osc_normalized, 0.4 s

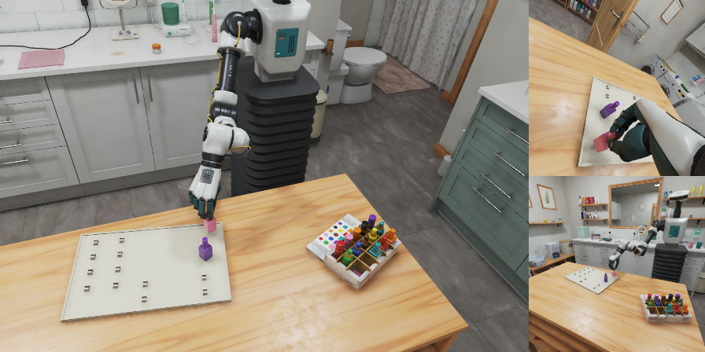R 595 -425 102, 3 -2 -100, 84 -55 4, 9, tips 14 35 124, 21 58 125, 4 59 125, -10 40 66, -22 39 59. Base. Camera 1386 -585 923, -71 29 -64, 33 94 6

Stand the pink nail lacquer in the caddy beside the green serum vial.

[0.181, 0.136, 0.383, 0.002, -0.001, -0.026, 1.00, 0.000, 0.000, 0.000, 0.000, 0.000, 0.000, 0.000, 0.000, 0.000, 0.000, 0.000, 0.000, 0.000, 0.000, 0.000, 0.000, 0.000, 0.000]
